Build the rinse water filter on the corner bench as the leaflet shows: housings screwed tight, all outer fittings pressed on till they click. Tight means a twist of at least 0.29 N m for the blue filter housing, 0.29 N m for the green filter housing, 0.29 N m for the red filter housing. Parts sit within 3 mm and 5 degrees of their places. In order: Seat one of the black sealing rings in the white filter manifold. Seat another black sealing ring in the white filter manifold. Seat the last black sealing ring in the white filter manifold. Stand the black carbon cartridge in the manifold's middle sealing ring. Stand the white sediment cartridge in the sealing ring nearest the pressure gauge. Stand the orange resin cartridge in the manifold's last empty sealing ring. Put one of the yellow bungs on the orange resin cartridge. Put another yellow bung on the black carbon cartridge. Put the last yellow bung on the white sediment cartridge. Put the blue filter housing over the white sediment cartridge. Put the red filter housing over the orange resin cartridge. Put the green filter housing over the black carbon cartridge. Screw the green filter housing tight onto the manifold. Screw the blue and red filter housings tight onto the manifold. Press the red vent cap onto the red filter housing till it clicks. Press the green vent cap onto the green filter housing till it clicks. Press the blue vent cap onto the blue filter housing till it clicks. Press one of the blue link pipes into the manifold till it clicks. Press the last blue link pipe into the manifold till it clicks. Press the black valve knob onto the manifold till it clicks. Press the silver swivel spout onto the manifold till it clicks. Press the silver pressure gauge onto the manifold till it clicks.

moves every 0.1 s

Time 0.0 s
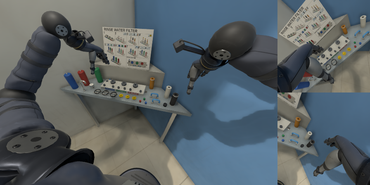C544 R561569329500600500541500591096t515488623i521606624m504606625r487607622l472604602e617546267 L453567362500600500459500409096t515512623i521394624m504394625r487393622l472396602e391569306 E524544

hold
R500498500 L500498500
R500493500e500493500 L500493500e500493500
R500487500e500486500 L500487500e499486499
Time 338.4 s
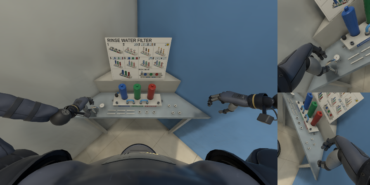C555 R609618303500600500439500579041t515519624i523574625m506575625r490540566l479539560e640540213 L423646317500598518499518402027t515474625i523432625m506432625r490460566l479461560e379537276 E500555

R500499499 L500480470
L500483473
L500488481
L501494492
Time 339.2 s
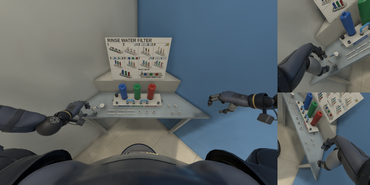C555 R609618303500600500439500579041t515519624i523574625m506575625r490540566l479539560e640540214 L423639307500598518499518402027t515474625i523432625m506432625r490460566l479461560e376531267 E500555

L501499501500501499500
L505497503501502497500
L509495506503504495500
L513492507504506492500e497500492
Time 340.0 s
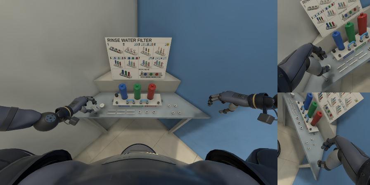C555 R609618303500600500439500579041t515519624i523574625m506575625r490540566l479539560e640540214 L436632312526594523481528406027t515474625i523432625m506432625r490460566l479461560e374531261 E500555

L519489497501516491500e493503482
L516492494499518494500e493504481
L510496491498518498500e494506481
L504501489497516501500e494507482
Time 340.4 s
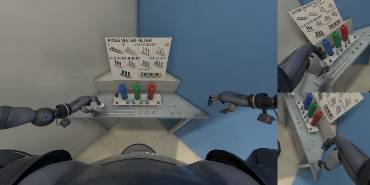C555 R609618303500600500439500579041t515519624i523574625m506575625r490540566l479539560e640540214 L442629308537592513459528413027t515474625i523432625m506432625r490460566l479461560e371532253 E500555

L498506490497515504500
L491509492496513508500e495509485
L485511494496510511500e497508487
L482512498497507513500e496508489
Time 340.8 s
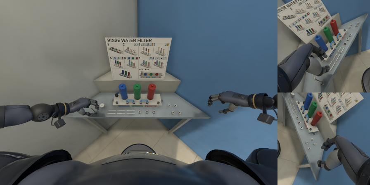C555 R609618303500600500439500579041t515519624i523574625m506575625r490540566l479539560e640540214 L438633305528596503443518420027t515474625i523432625m506432625r490460566l479461560e369536246 E500555

L479512501498504514500e497510490
L478511503499502513500e498508492
L479508505500501512500
L481506505500500510500
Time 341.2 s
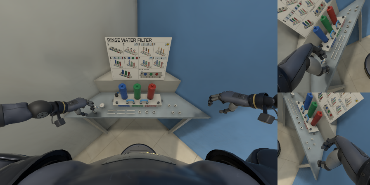C555 R609618303500600500439500579041t515519624i523574625m506575625r490540566l479539560e640540214 L427638306506600500438504422027t515474625i523432625m506432625r490460566l479461560e368539243 E500555

L485504505500499508500
L491503503500499505500
L496501502
L499500501500500501500
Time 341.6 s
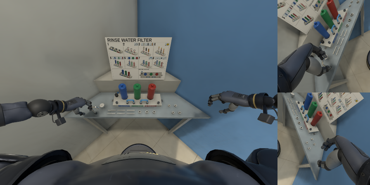C555 R609618303500600500439500579041t515519624i523574625m507575625r490540566l479539560e640540214 L423639307500600500438500421027t515474625i523432625m506432625r490460566l479461560e367541241 E500555

hold
hold
hold
L500501502501497500500
L500502504502494499500
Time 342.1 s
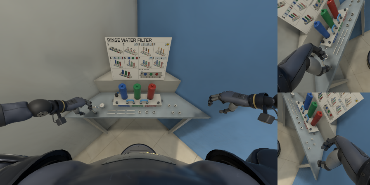C555 R609618303500600500439500579041t515519624i523574625m506575625r490540566l479539560e640540214 L423639307500600500439500421027t515474625i523432625m506432625r490460566l479461560e367542241 E500555

L500503507503490499500
L500505510503487499500
L500506512504485498500
L500506513504484498500
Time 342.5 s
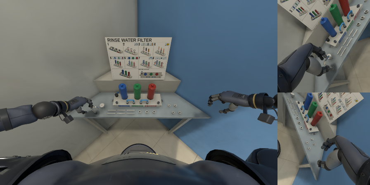C555 R609618303500600500439500579041t515519624i523574625m506575625r490540566l479539560e640540214 L423641312502600505456505411027t515474625i523432625m506432625r490460566l479461560e366551238 E500555

L501505513504484499500
L501505512505484499500
L500505511505484499500
L500505510505484499500
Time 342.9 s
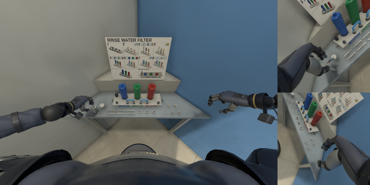C555 R609618303500600500439500579041t515519624i523574625m506575625r490540566l479539560e640540214 L423644317502599512479512403027t515474625i523432625m506432625r490460566l479461560e366559239 E500555

L500505508504484498500
L500505507504486498500
L500509507502492500500
L501512507
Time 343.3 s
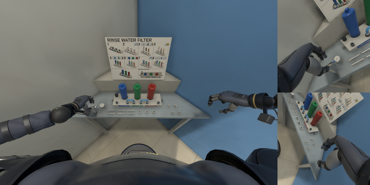C555 R609618303500600500439500579041t515519624i523574625m506575625r490540566l479539560e640540214 L423646321501598517498517402027t515474625i523432625m506432625r490460566l479461560e367569239 E500555

L500509505
hold
hold
hold
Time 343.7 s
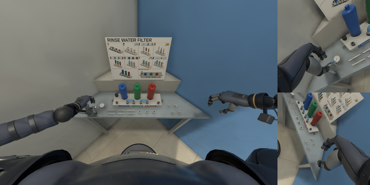C555 R609618303500600500439500579041t515519624i523574625m506575625r490540566l479539560e640540214 L423649322500598517498517402027t515474625i523432625m506432625r490460566l479461560e368572240 E500555

L500508500
L499516500501501500500
L499517500
L499513500
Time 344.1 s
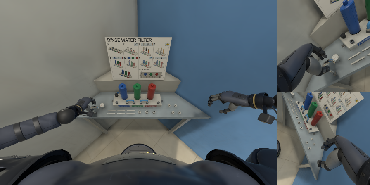C555 R609618303500600500439500579041t515519624i523574625m506575625r490540566l479539560e640540214 L423655322500598518497518402027t515474625i523432625m506432625r490460566l479461560e369575239 E500555

L500507499
hold
hold
L500500500t500495500i500504500m500504500
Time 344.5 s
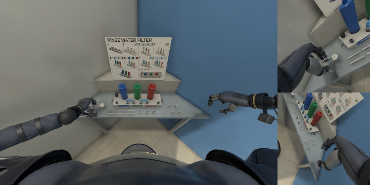C555 R609618303500600500439500579041t515519624i523574625m506575625r490540566l479539560e640540214 L423656322501598518497518402027t515474625i523433625m506432625r490460566l479461560e369576239 E500555

Lt500494500m500505500
Lt500494500i500505500m500505500
Lt500495500i500505500m500505500
Lt500495500i500505500m500505500
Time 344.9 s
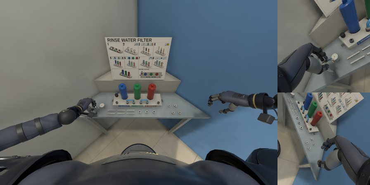C555 R609618303500600500439500579041t515519624i523574625m506575625r490540566l479539560e640540214 L423656322501598518497518402013t515467625i523439625m506439625r490460566l479461560e369576239 E500555

Lt500495500i500505500m500505500
Lt500495500i500505500m500505500
Lt500497499i500501500m500502499
Lt500491497i499503499m500503498r500499498l500500498
Lt501486495i499505498m500505497r500500497
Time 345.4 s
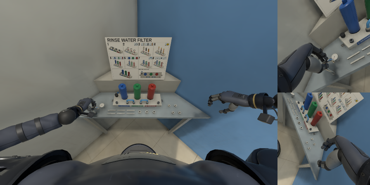C555 R609618303500600500439500579041t515519624i523574625m506575625r490540566l479539560e640540214 L423656322500598518497518402009t515465625i524441626m506441626r490460566l479461560e369576239 E500555

L500499500t501485494i499507497m500507496r500500497l501500497
L500494500t501485495i499508497m499508497r500500497
L500488500r500500497l501499497
L500486500r500500497
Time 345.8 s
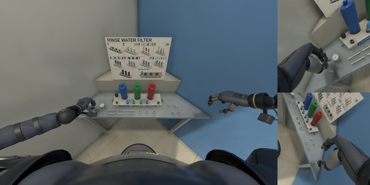C555 R609618303500600500439500579041t515519624i523574625m506575625r490540566l479539560e640540214 L423653322500598518497518402007t515464624i524442625m506442625r490460562l479460556e369574239 E500555

L501487500r500500497l500500498
L500492500r500500497l500500498
hold
Lt502485495r500499498l500499498
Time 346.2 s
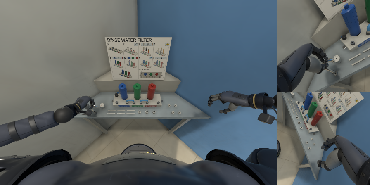C555 R609618303500600500439500579041t515519624i523574625m506575625r490540566l479539560e640540214 L423650322500598518497518402007t515464624i524442625m506442626r491460558l479460553e368572239 E500555

hold
L502499500
L509496500r499499499l500499499
L520494500
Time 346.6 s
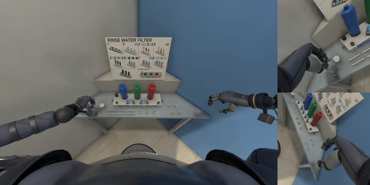C555 R609618303500600500439500579041t515519624i523574625m506575625r490540566l479539560e640540214 L425649322501598518497518402007t515464624i524442625m506442626r490459557l479459552e368573240 E500555

L535494500
L548495500r500499499l500500499
L555496501
L557497500e532554521
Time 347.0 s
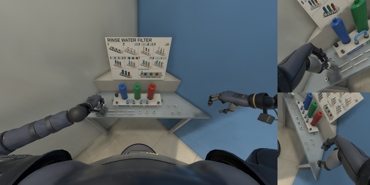C555 R609618303500600500439500579041t515519624i523574625m506575625r490540566l479539560e640540214 L444647322501598518497518402007t515464624i524442625m506442626r490458556l478458551e376592245 E500555

L557496500e538551524
L557496501e544548525
L557496503501499499500e549544525
L557496504e553538526
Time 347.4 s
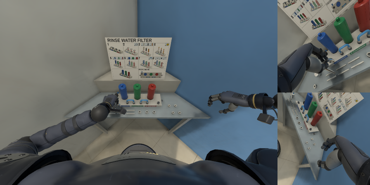C555 R609618303500600500439500579041t515519624i523574625m506575625r490540566l479539560e640540214 L469646323501598519498519402007t515464624i524442625m506442626r490458556l478458551e395613255 E500555

L557497506500500500500e555531527
L557496508e556524526
L556496509e557518525
L556496510e556513523
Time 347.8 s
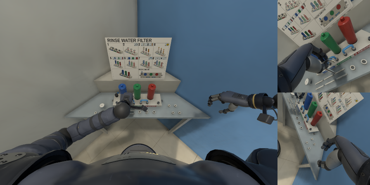C555 R609618303500600500439500579041t515519624i523574625m506575625r490540566l479539560e640540214 L494644326501598519498519402007t515464624i524442625m506442626r490458556l478458551e419624267 E500555

L556496512e555507522
L555496513501500499500e554501520
L554496514e553497518
L554496516e553493517
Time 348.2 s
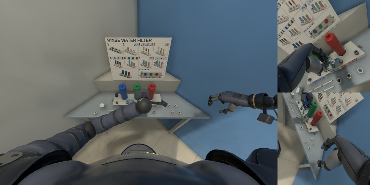C555 R609618303500600500439500579041t515519624i523574625m506575625r490540566l479539560e640540214 L518643332501598519498519402007t515464624i524442625m506442626r490458556l478458551e444625276 E500555

L555496517e548484524
L554496516e541471535
L552497516e538464537
L546499516e537464530
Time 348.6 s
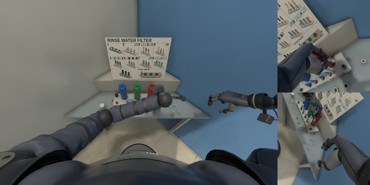C555 R609618303500600500439500579041t515519624i523574625m506575625r490540566l479539560e640540214 L543641340501598519498519402007t515464624i524442625m506442626r490458556l478458551e463614289 E500555

L533504511e527473519
L519507506501499499500e515483510
L507506502e506492505
hold
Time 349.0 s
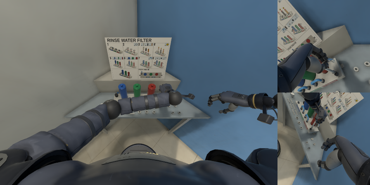C555 R609618303500600500439500579041t515519624i523574625m506575625r490540566l479539560e639540214 L553643343501598520499520402007t515464624i524442625m506442626r490458556l478458551e472606295 E500555

hold
hold
L500503500498501500500
L500505500e499497503
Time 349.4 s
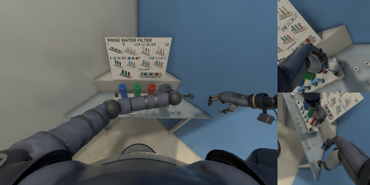C555 R609618303500600500439500579041t515519624i523574625m506575625r490540566l479539560e640540214 L553643343501598520499520402007t515464624i524442625m506442626r490458556l478458551e472606295 E500555

L500507500499500500500e499495505
L499506501e499496504
L499504501e499498502
hold
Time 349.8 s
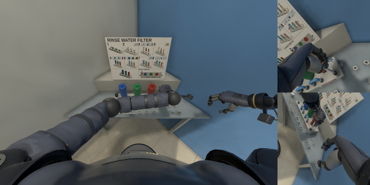C555 R609618303500600500439500579041t515519624i523574625m506575625r490540566l479539560e640540214 L553646343501598518499518402007t515464624i524442625m506442626r490458556l478458551e471604296 E500555

hold
L500499499
hold
L500502500t501486496r500499500
L500504500t500490497i499505498m500505497e499496503
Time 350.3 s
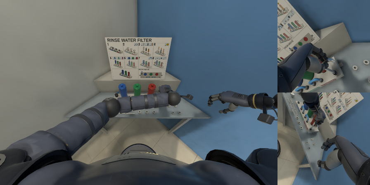C555 R609618303500600500439500579041t515519624i523574625m506575625r490540566l479539560e640540214 L553647343501598518499518402007t515464625i524442625m506442626r490457556l478458551e471604296 E500555

Lt500497499i500502499m500502499r499500500
Lt500501500i500499500m500499500r500501500
L499500500t500502500i500498500m500498500
Lt500503500i500496500m500496500
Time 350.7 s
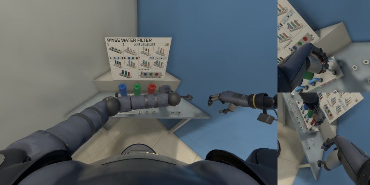C555 R609618303500600500439500579041t515519624i523574625m506575625r490540566l479539560e640540214 L553647343501598518499518402012t515467625i524440625m506440626r490458556l478458551e471603297 E500555

Lt500504500i500496500m500496500
Lt500505500i500495500m500495500r500501504l500501504
Li500497500r500501503l500501503
Lr500501507l501502505
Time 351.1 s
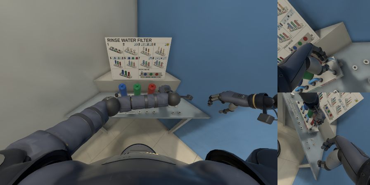C555 R609618303500600500439500579041t515519624i523574625m506575625r490540566l479539560e640540214 L553647343501598518499518402021t515471625i524435625m506435626r490459559l478460554e471603297 E500555

Ll500500503
L500499500l500500503
L499495500499500500500r500500502l500500503
L498491500r500500502l500500502e499492507
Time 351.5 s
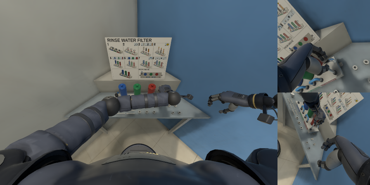C555 R609618303500600500439500579041t515519624i523574625m506575625r490540566l479539560e640540214 L553646343501598517499517402022t515472625i524435625m506435626r490460564l478460558e471603297 E500555

L497490500499499501500r500500502l501500501e498488509
L497490500l501500501e499489508
hold
Ll500501501
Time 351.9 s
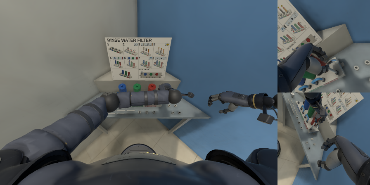C555 R609618303500600500439500579041t515519624i523574625m506575625r490540566l479539560e640540214 L552643343500599517499517401022t515472625i524435625m506435626r490460566l479461559e470599301 E500555

hold
Lt500494500i500504500m500505500
L500499500
Lt500494500i500505500m500506500
Lt500494500i500505500m500506500
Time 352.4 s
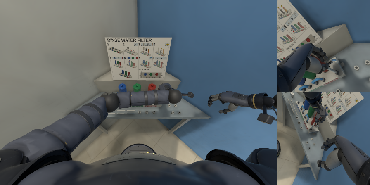C555 R609618303500600500439500579041t515519624i523574625m506575625r490540566l479539560e640540214 L552643343500599517499517401011t515466625i524440625m506441626r490460566l478461560e470599301 E500555

Lt500494500i500505500m500506500
Lt500494500i500505500m500506500
Lt500494500i500505500m500506500
Li500505500
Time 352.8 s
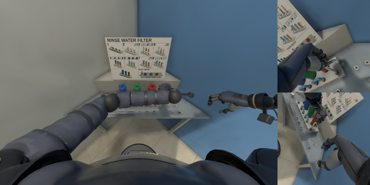C555 R609618303500600500439500579041t515519624i523574625m506575625r490540566l479539560e640540214 L552643343500599517499517401000t515459625i524446626m506448626r490460566l478461560e470599301 E500555

L499501500t500498499i500501500m500501499
L499504500t500493497i499503499m500503498r500500499l501500499
L500507500t501489496i499504498m500506497r500500497l501500497
L500508500t501487496i499506498
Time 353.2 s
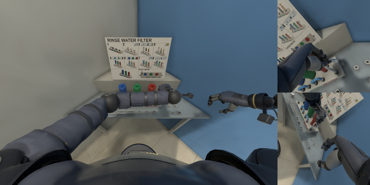C555 R609618303500600500439500579041t515519624i523574625m506575625r490540566l479539560e640540214 L552644343500599517499517401000t516456624i524448625m506449625r490460564l479461558e470600300 E500555

L500509499t500496499i500502499m500503499r500500497l501500497
L499513499t500493498i499503499m500504498r500500497l500500498
L499515500l500499498
Lr500499498
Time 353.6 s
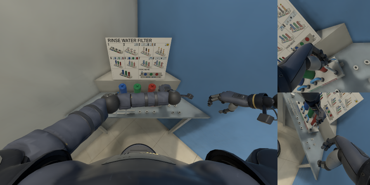C555 R609618304500600501439500579041t515519624i523574625m506575625r490540566l479539560e640540215 L552645344501598518499518402000t516456624i524447625m507448625r490460561l479461555e471600301 E500555

Li499503499l500499499
R502501503
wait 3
L499508502
L499503502
